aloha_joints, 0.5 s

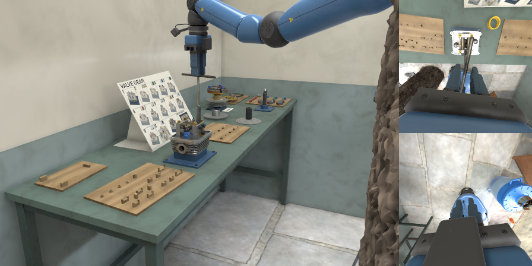R joints 53 -1 111 0 -110 1, 284 -488 96, 0 0 -100, -81 -58 0, 16. L joints -3 62 50 0 -111 -170, 727 185 327, 0 0 -100, 13 -99 0, 26. Torso joints 724. Base. Camera -104 1084 484, 65 -70 -30, -74 -68 0
[-0.047, 1.079, 0.864, -0.002, -1.938, -2.963, 0.27, 0.930, -0.019, 1.943, 0.001, -1.927, 0.018, 0.17, 0.724, 0.000, 0.000, 0.000]

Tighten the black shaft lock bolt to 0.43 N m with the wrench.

[-0.048, 1.091, 0.858, -0.002, -1.948, -2.127, 0.27, 0.930, -0.019, 1.943, 0.001, -1.927, 0.017, 0.16, 0.724, 0.000, 0.000, 0.000]
